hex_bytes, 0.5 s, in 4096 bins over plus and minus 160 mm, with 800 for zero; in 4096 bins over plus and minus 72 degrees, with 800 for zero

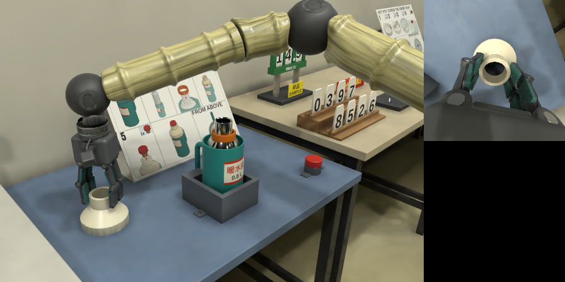R -243 474 744, 0 100 0, -98 1 22, 53. Camera 546, 0 42 91, 100 0 0

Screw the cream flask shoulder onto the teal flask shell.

7977374698028077209CF
